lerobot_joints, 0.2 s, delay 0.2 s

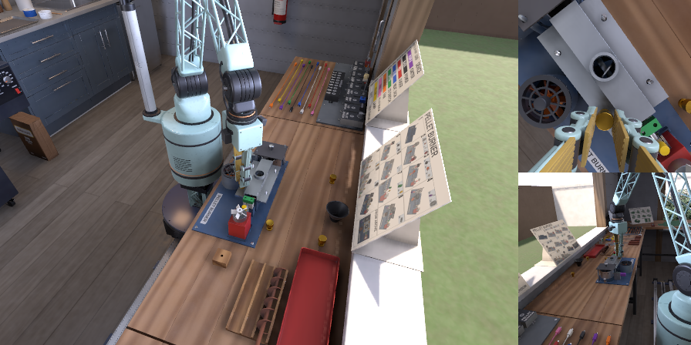R joints 137 22 117 0 41 -93, -429 -425 113, 0 0 -100, -70 -71 0, 24. Torso joints 22. Base. Camera -1151 -692 823, 72 21 -66, 30 -95 3
{"j1.pos": 137.2, "j2.pos": 21.8, "j3.pos": 117.3, "j4.pos": 0.0, "j5.pos": 40.8, "j6.pos": -92.5, "grip.pos": 14, "t1.pos": 22.4, "forward.pos": 0.0, "left.pos": 0.0, "turn_left.pos": 0.0}

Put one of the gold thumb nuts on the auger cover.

{"j1.pos": 137.1, "j2.pos": 21.9, "j3.pos": 117.3, "j4.pos": -0.2, "j5.pos": 40.7, "j6.pos": -91.6, "grip.pos": 20, "t1.pos": 22.4, "forward.pos": 0.0, "left.pos": 0.0, "turn_left.pos": 0.0}
